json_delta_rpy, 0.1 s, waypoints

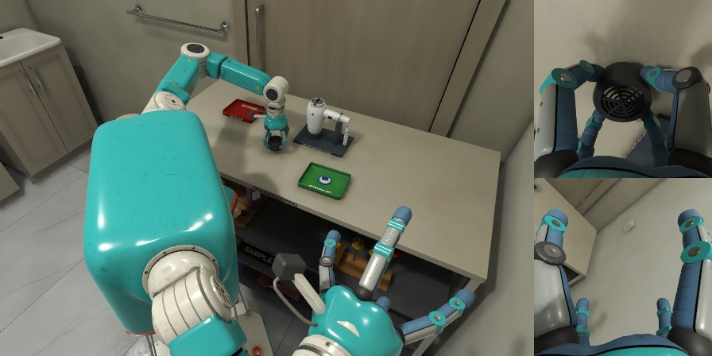R 265 -390 468, 83 55 -7, 56 -82 13, 126, tips 0 -73 123, 72 0 123, 0 72 123, -72 0 123. L 403 401 37, 0 0 -100, -32 95 0, 51, tips 0 32 122, 32 0 122, 0 -32 122, -32 0 122. Base. Camera 75 -544 796, 21 70 -69, 95 -30 -1

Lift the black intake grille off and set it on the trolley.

{"right": {"position": {"x": 0.4, "y": 0.0, "z": -0.1}}, "left": {"position": {"x": -0.1, "y": -0.4, "z": -0.8}, "rotation": {"roll": 0.1, "pitch": -0.3, "yaw": 0.1}, "grip": 0.29, "thumb": {"thumb_x": 0.0, "thumb_y": -24.6, "thumb_z": -10.6}, "index": {"index_x": -34.8, "index_y": 0.0, "index_z": -17.5}, "middle": {"middle_x": 0.0, "middle_y": 34.7, "middle_z": -17.9}, "ring": {"ring_x": 34.7, "ring_y": 0.0, "ring_z": -17.1}}, "base": {"forward": -0.3, "left": 0.0, "turn_left": 0.0}}
